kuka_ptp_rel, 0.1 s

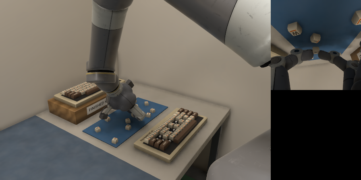R joints -29 52 -23 100 -47 38 30, 662 -47 32, 21 -57 -80, 98 17 13, 10, tips 0 -18 158, 30 111 168, 0 15 160, -30 111 168. Torso joints 812. Camera -16 405 497, 76 -51 -41, -56 -83 0

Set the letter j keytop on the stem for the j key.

PTP_REL {A1 3.49, A2 -2.22, A3 2.56, A4 0.83, A5 1.81, A6 -1.50, A7 -2.71}
GRIP(0.0)
